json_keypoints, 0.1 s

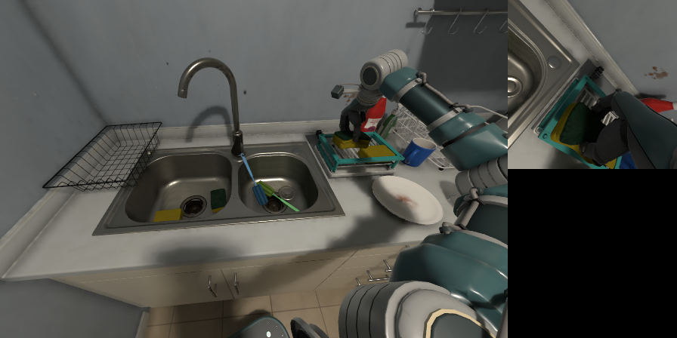R 443 -564 1017, -35 -9 -93, 88 -37 -30, 35, tips 15 21 125, 24 71 126, 6 71 126, -10 43 57, -22 42 52. Base. Head -25 44. Camera 126 -41 1349, 65 -30 -70, -42 -91 0
{"arm": {"points": [485.3, -553.0, 1128.5, 418.9, -553.3, 1024.9, 467.3, -573.7, 1008.5], "thumb": [15.1, 21.0, 124.8], "index": [23.6, 71.4, 125.5], "middle": [6.1, 70.6, 125.8], "ring": [-10.0, 42.7, 56.8], "little": [-22.0, 41.9, 51.8]}, "base": [0.0, 0.0, 0.000], "head": [-0.437, 0.767]}

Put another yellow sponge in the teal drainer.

{"arm": {"points": [480.9, -578.4, 1121.4, 420.2, -581.1, 1015.9, 456.8, -596.5, 1003.4], "thumb": [15.1, 28.0, 123.8], "index": [23.6, 67.4, 125.6], "middle": [6.1, 65.6, 124.8], "ring": [-10.0, 42.8, 56.2], "little": [-21.0, 40.8, 51.8]}, "base": [-0.1, -0.2, 0.000]}
